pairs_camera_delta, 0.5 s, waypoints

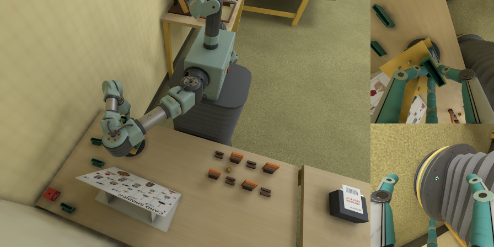R 322 -117 1741, -3 88 47, -67 33 -66, 142, tips 0 -82 147, 71 41 147, -71 41 147. L -324 -25 1064, 1 55 84, 25 -81 53, 20, tips 0 21 146, 14 -10 145, -13 -10 145. Base. Camera 1820, -1 -53 -85

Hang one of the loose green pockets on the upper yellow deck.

R: position x=+0 y=+0 z=+0 middle middle_x=+0 middle_y=+0 middle_z=+0 | L: position x=+0 y=+3 z=+5 grip=-15 thumb thumb_x=+0 thumb_y=-8 thumb_z=-3 index index_x=-3 index_y=+4 index_z=-2 middle middle_x=+2 middle_y=+5 middle_z=-2
